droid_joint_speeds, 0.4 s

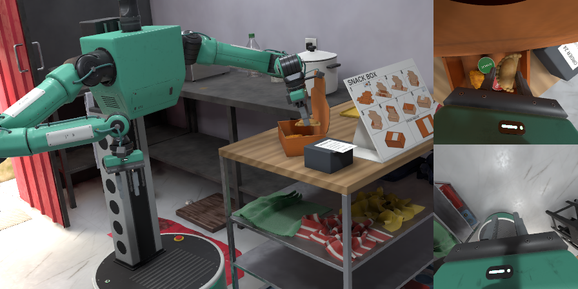R joints 11 71 -27 136 59 -93 78, 383 -362 42, 10 -7 -99, -46 -89 2, 34. L joints 60 52 -61 110 60 -97 78, 591 302 110, 22 12 -97, 47 -88 0, 44. Torso joints 610. Base. Camera 1541 -1185 629, -65 69 -32, 74 66 -10

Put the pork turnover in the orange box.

[0.00, 0.00, 0.00, 0.00, 0.01, 0.00, 0.00, 0.69, 0.05, -0.06, -0.07, -0.07, -0.01, 0.03, 0.01, 0.61, -0.003, 0.000, 0.000, 0.000]
